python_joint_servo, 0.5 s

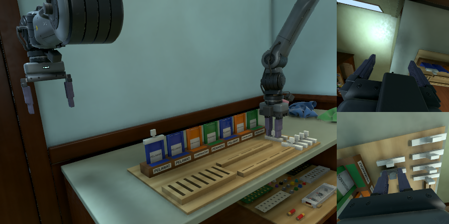R joints 36 53 -96 64 -31 -7 9, 315 -466 38, 0 0 -100, -100 1 0, 28. L joints 16 1 3 83 3 -100 -5, 526 277 259, 0 0 -100, 0 -100 0, 94. Torso joints 693. Base. Camera -225 380 349, 82 -54 -20, -56 -82 -9
right.servo_j([0.625, 0.928, -1.674, 1.119, -0.546, -0.128, 0.157])
right.gripper.move(0.028)
left.servo_j([0.285, 0.022, 0.047, 1.453, 0.044, -1.738, -0.094])
left.gripper.move(0.094)
torso.move(0.693)
base.move(0.000, 0.000, 0.000)

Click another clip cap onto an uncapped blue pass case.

right.servo_j([0.624, 0.927, -1.674, 1.116, -0.544, -0.127, 0.156])
right.gripper.move(0.000)
